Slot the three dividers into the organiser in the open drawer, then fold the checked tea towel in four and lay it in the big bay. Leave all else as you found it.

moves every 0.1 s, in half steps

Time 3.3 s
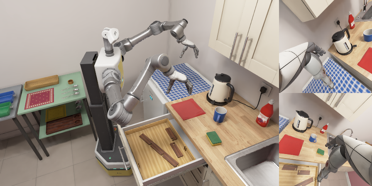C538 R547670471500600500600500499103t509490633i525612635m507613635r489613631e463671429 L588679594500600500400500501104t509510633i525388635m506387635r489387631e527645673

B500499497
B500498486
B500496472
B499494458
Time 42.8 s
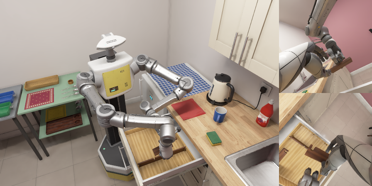C538 R520742424471568567526573437021t515524622i517575623m507548568r489546560e443680437 L521731438537565433470576558036t514475634i526422635m507423635r489457571e571700528

Rt499510497 L509526479497500497500t501496500i500504500m500504500
Rt499510497 L513532470497502497500t501496500i500504500m500504500e493510494
Rt499510497 L515530469i500504500m500504500e493506494
Rt499510497 L514524475t501497500i500504500m500504500e495508497
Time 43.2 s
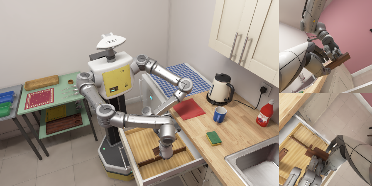C538 R520742424471568567526573437021t515524622i517575623m507548568r489546560e443680437 L524737433538563432472578556027t515470634i526427635m507428635r489457571e569703527

Rt499510497 L508516483500500500500t501497500i500504500m500504500e497506497
Rt499510497 L504508493t501497500i500504500m500504500
Rt499510497 L500500498t501497500i500504500m500504500
Rt499510497 Lt501497500i500505500m500504500
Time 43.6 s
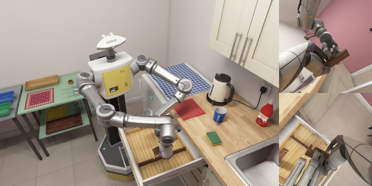C538 R520742424471568567526573437021t515524622i517575623m507548568r489546560e443680437 L526740430537563432472578556017t516466634i526433635m507433635r489457571e569704527

Rt499510497 L498498501t501496500i500505500m500504500
Rt499510497 Li500505500m500504500
Rt499510497 Lt501497500i500505500m500504500
Rt499510497 Lt501496500i500505500m500505500
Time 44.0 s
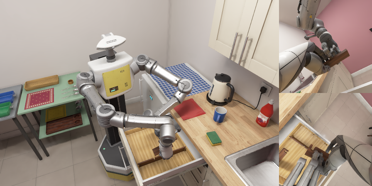C538 R520742424472568567526573437021t515524622i517575623m507548568r489546560e443680437 L526740430537563432472578556009t516463634i526438635m507438635r489457571e569704527

Rt499510497 Li500505500m500505500
Rt499510497 Lt500501500i499500500m500502500
Rt499508498i501493498 Lt500495499i499503499m500501499
Rt499503499i500497499 Lt501489497i499505498m499503498r500499497
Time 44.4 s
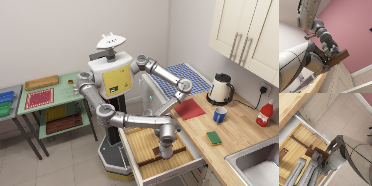C538 R520742424472568567526573437021t515524622i517575623m507548568r489546560e443680437 L526740430537563432472578556006t516463635i526441636m507441635r489457571e569704527

R498496501t500499500i500501500 Lt502485495i499507497m499504497r500500497
R498494501 Lt501487495m499505497r500500497
R498494500t500499500i500501500 Lt501487495i498508497m500507497r500500497
R499490494t500498500i500501500 Lt501487496r500500497
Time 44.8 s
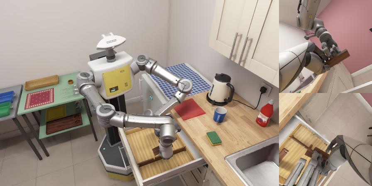C538 R521741424472568567526573437023t515523622i517577623m507548568r489546560e443680437 L526740430537563432472578556004t517461634i526441635m507441635r489456567e569704527

R503484488t500497500i500502500 Lt501487496m500506498r500500497
R504476482t499494501i499506501m500499505r500498505 L500498500502500500500t501487496r500499497
R502472476498498500500t499495502i499507502m500498508 L500500502503500503500t501486496i498507498r500499497
R488482479495494497500m500498508r500499507 L503502503514498509500t501486496r500499497
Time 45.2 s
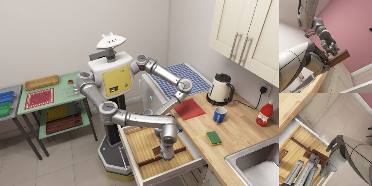C538 R522737419471569567527573437030t514518623i516582624m507547573r489544564e448678440 L526740430537564433471577557004t517461634i526442636m507441635r489455563e569703527

R470494487489490493500m500500506r500499506 L509508504529498517500t501486496r500499498
R455504490488486491500m500501504r500499505 L509510504538498521500t501487496m499506497e513464505
R448508494486486489500m500501503r500499503 L510510502542498524500t501487496r500498499e512452501
R448512494486486489500 L512510503543496526500t501487496
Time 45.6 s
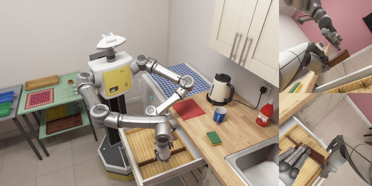C538 R514738416470576557537565433032t514517624i516585625m507547579r489543570e434677432 L529744431526584453459554574003t517461634i526442636m507441635r489454561e572696529

R450512495486486491500r500500501 L513512505545496527500t501487495
R449512497486486491500 L515514506545498527500t501487495
R449510497486484491500 L516514504543498526500t501487495e500456492
R448512494486484491500 L516516504544496524500t501487496e494456482
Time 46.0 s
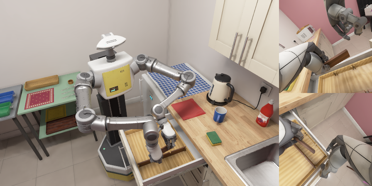C538 R505741414470584546548555431032t514517624i516585625m507547580r489543571e417678426 L531748432510598481451522585003t517461634i526442636m507441635r489453560e573688528

R450512495486484491500e439506490 L516516504546496525500t501487496e489462477
R449514497488486491500e435504489 L516516504545496527500t501487496e485472476
R452508495486486489500 L516516504541494526500t501486496
R451512497488486489500 L514518509532484522500t500487496
